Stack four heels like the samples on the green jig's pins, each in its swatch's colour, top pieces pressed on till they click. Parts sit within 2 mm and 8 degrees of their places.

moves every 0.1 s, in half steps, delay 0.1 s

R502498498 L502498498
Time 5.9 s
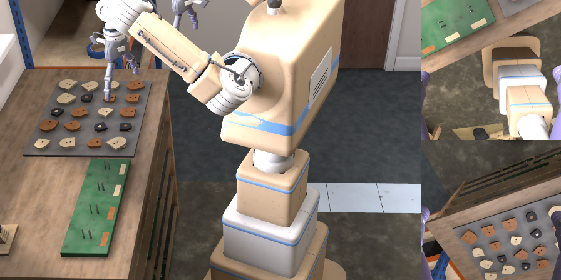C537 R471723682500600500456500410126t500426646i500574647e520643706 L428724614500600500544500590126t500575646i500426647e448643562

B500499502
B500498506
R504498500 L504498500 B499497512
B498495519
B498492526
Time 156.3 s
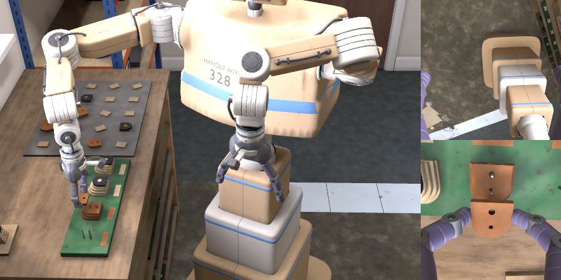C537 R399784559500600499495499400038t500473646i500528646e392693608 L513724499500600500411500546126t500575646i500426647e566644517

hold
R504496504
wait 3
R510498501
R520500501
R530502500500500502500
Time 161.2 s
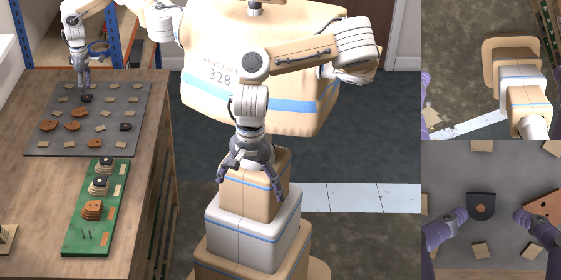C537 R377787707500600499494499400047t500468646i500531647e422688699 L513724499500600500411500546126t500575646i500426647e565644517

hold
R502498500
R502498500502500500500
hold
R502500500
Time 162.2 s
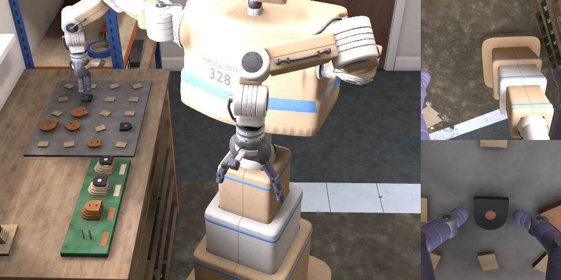C537 R376794710500600500494500400047t500468646i500531647e419693697 L513724499500600500411500546126t500575646i500426647e565644517

R504506500t500505500i500495500
Rt500505500i500495500
R504498502t500505500i500495500
Rt500501500i500498500
R502494502t500504499i500492498
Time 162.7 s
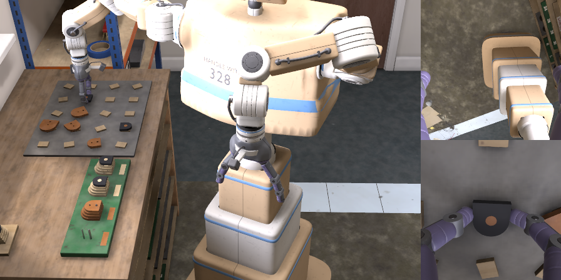C537 R376798710500600500494500400036t500474646i500526647e419695697 L513724499500600500411500546126t500575646i500426647e565644517

R502480500t500504498i500490497
R504464498t500507498i500489497
R507442483
R513430463i500491498
R522444424
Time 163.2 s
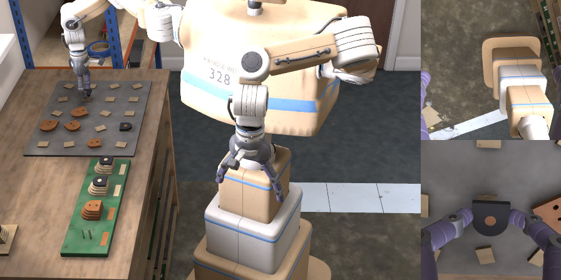C537 R376789708500600500494500400034t500474646i500525646e421690698 L513724499500600500411500546126t500575646i500426647e565644517

R532472391
R535490375
R537496371
R537498371e477520486
R535500373e464524481
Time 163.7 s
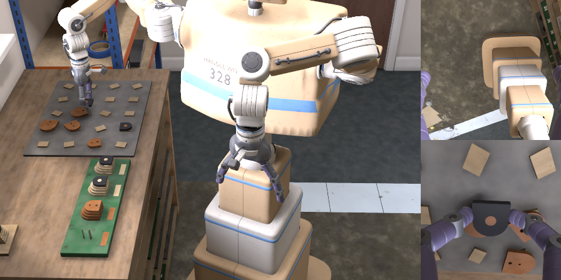C537 R384784678500600501494501400034t500474646i500525647e425686701 L513724499500600500411500546126t500575646i500426647e565644517

R535498371
R537498371
R537496371
R537498373
R539498371
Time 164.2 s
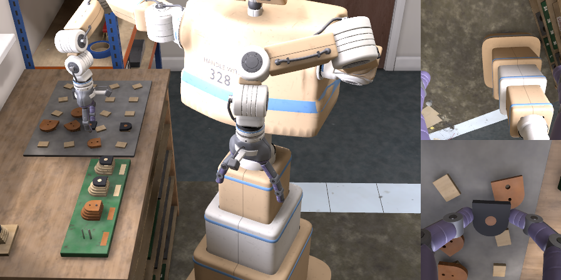C537 R391784648500600501495501400034t500475646i500525647e410690690 L513724499500600500411500546126t500575646i500426647e565644517

R537498375
R533498375
R528498370
R521498372
R516496368e473502358
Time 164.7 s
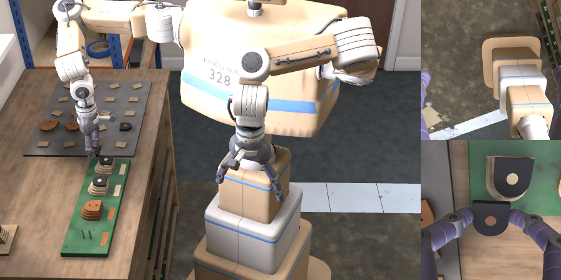C537 R399785610500600501495501400034t500475646i500525647e390691660 L513724499500600500411500546126t500575646i500426647e565644517

R510496371e488496363
R505496373
R499496374
R497496376
R498498398
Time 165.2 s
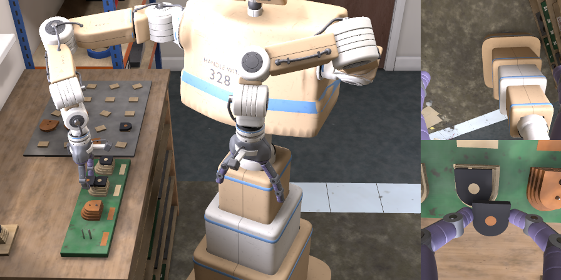C537 R400785576500600501494501400034t500475646i500525647e388691624 L513724499500600500411500546126t500575646i500426647e565644517

R498498422
R498496450
R502496470
R501496486
hold
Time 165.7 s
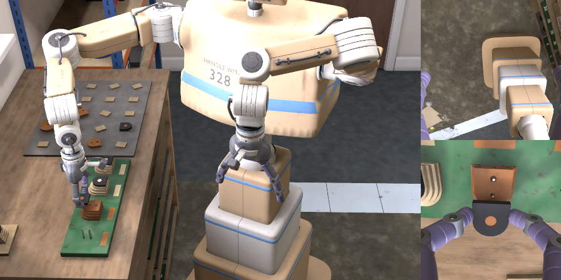C537 R399785559500600501495501400034t500475646i500525647e393692608 L513724499500600500411500546126t500575646i500426647e566644517

hold
hold
R512498501
R520500501
R530500502498498502500
R534502501
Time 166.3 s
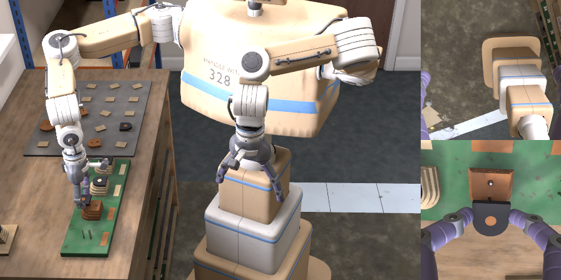C537 R401785559500600500494500400034t500475646i500525647e393693607 L513724499500600500411500546126t500575646i500426647e566644517

R530506502
R522508500e507502485
R512508501
R504506502
R502506502
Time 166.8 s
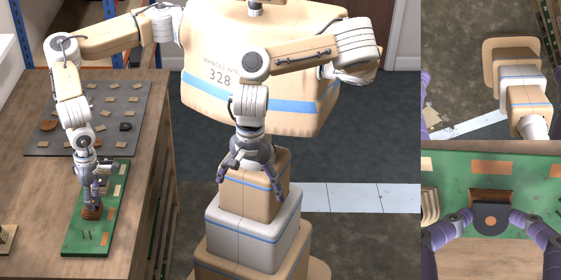C537 R407787559499600500495500400034t500475646i500525647e394694605 L513724499500600500411500546126t500575646i500426647e565644517

R502506502
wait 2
R502498502
hold
Rt500504499i500493498
Rt500501500i500498500
R502496502t500499500i500501500
Rt500497500i500503500
R502494502t500496500i500504500
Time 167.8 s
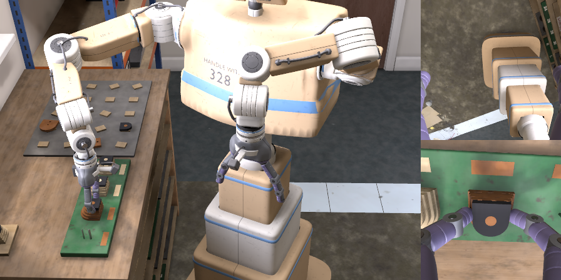C537 R407789559499600500495500400036t500474646i500526647e394695605 L513724499500600500411500546126t500575646i500426647e565644517

R498486500i500503500
R494478500500502500500t500505500i500495500
R494478500t500505500i500495500
R498486502t500505500i500495500
R502492502t500505500i500494500
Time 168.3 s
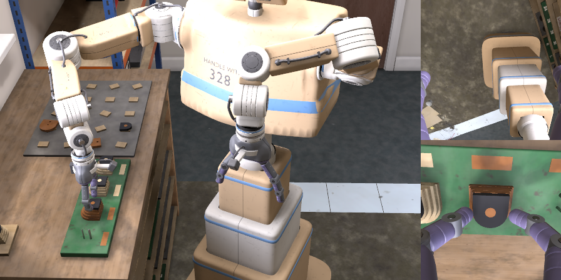C537 R405786559500600500494500400035t500474646i500526647e394693606 L513724499500600500411500546126t500575646i500426647e565644517

R504492502t500505500i500495500
Rt500505500i500494500
Rt500505500i500494500
R502496502t500505500i500494500
Rt500505500i500494500
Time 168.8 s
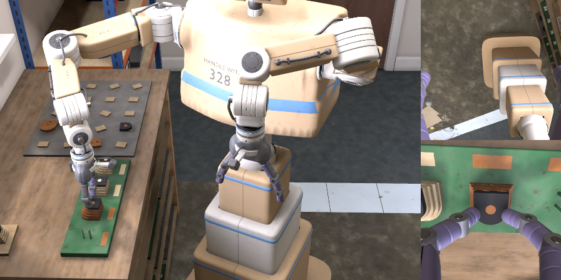C537 R405785559499600500494500400021t500481646i500518647e393692606 L513724499500600500411500546126t500575646i500426647e565644517

Rt500505500i500494500
Rt500505500i500494500
Rt500505500i500494500
R502498500t500505500i500494500
R502500500t500505500i500494500
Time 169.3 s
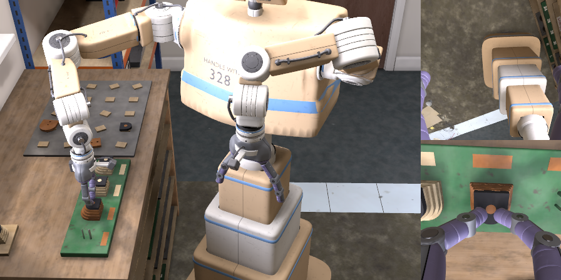C537 R405785559499600500494500400005t500489646i500510647e393692606 L513724499500600500411500546126t500575646i500426647e565644517

R504502502t500505500
R504502502t500510496i500485493
R502504502t500523487i500467478
R502508502t500516491i500476486
R502512504t500528482i500460470
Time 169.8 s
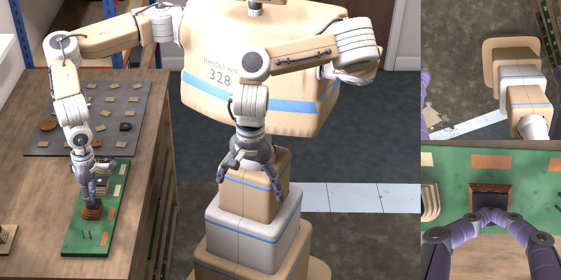C537 R405785559499600500494500400000t500494646i500506647e394693606 L513724499500600500411500546126t500575646i500426647e565644517

R502516504t500535473i500452455
R502522504
R502526504t500534474i500452456
R502528506t500531478i500455462
Rt500528481i500458468
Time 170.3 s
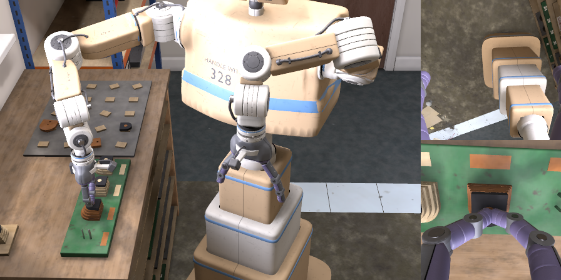C537 R405786559499600499494499400000t500495645i500505645e394694605 L514724499500600500411500546126t500575646i500426647e565644517

Rt500525485i500462474
R502528506t500522488i500467479
Rt500518491i500472484
R502526506t500516492i500475486
R502516506t500507496i500486492
R502506506t500489501i500508500
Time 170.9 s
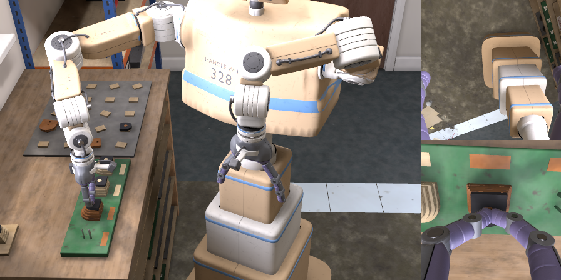C537 R405786558499600499494499400000t500495644i500504645e394694605 L514724499500600500411500546126t500575646i500426647e565644517

R502500506t500477502i500523502
R503494508t500476502i500524502
R505490508t500477502i500523502
R504492504500500500500t500486501i500517501
Rt500497500i500506500
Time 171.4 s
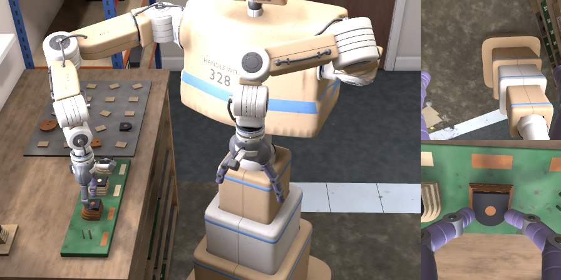C537 R405786559499600500494500400037t500472646i500525646e394693606 L513724499500600500411500546126t500575646i500426647e565644517

R502494500t500502500i500501500
Ri500497500
hold
hold
R502498502
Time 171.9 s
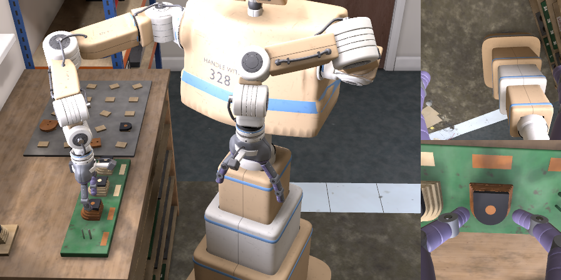C537 R405785559500600500495500400044t500470646i500530647e394693606 L513724499500600500411500546126t500575646i500426647e565644517

R502500502
R502502502
R504506502
R504508500t500505500i500495500
R502510500
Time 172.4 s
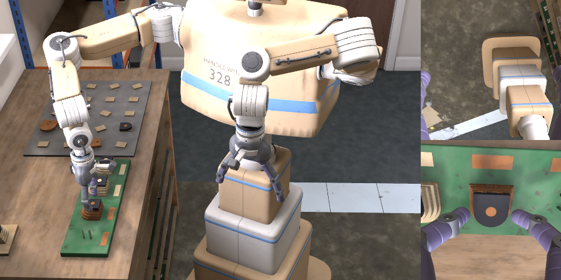C537 R405787559500600500495500400043t500470646i500529647e394694606 L513724499500600500411500546126t500575646i500426647e565644517

R502510502i500495500
R502506504t500499500i500495500
Rt500502499i500497499
Rt500504499i500495498
hold
Ri500495499
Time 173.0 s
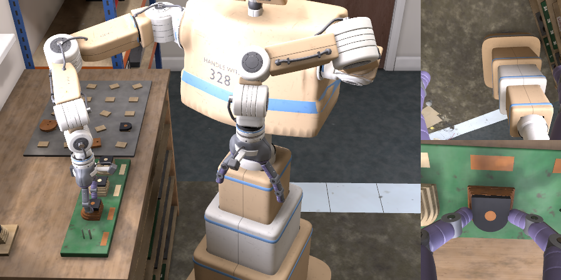C537 R405789559500600500495500400035t500474646i500525646e394695605 L513724499500600500411500546126t500575646i500426647e565644517

R502496502
R502492500
R502490500
R504490502
R504488502
hold
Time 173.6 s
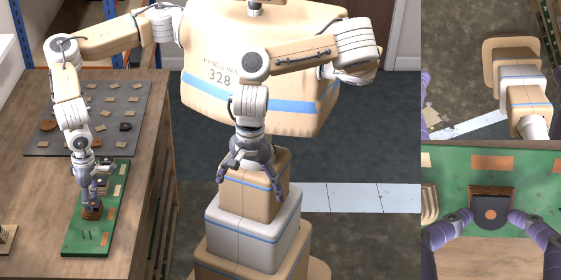C537 R405788559500600500495500400035t500474646i500525647e394695606 L513724499500600500411500546126t500575646i500426647e565644517

hold
Ri500496499
R502498502t500502500i500496499
Ri500497499
R502496502t500501500i500499500
R500492504t500499500i500501500
R495484512t500496500i500503500
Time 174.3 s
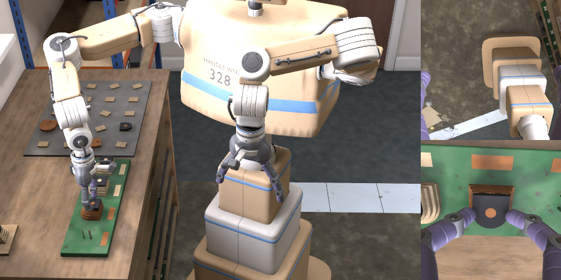C537 R405787559500600500495500400032t500476646i500524646e394694606 L513724499500600500411500546126t500575646i500426647e565644517

R486480525500496500500t500494500i500506500
R468484553500486500500t500485500i500516500
R450490580500476500500t500487500e473482572
R435496599500466500500t500490500i500511500
R430496605500456500500
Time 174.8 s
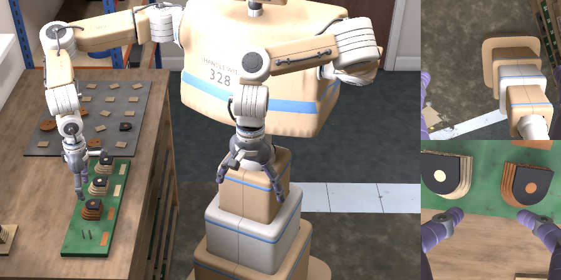C537 R398784570500600500504500400056t500463646i500536646e389691617 L513724499500600500411500546126t500575646i500426647e566644517

R430496607500452500500
R430496609500452500500
R428498610502452502500i500501500
R430498607502452502500
R430496607500450502500
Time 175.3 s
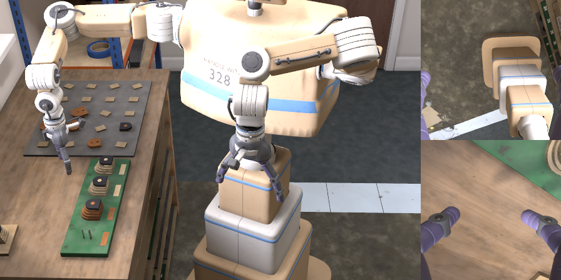C537 R377784601500600500548500412065t500459646i500540646e387690645 L513724499500600500411500546126t500575646i500426647e566644517

R430496611500450502500
R436496611502452502500
R440496617502450502500
R449496618500450502500
R457496624500450502500
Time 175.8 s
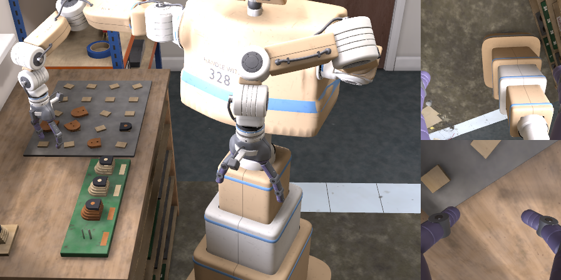C537 R359784631500600500581500441065t500459646i500541646e392691664 L513724499500600500411500546126t500575646i500426647e566644517

R467496625502452502500
R471500628502452502500e520506533
R475510616500460502500
R477524596500470502500
R481530570502482502500
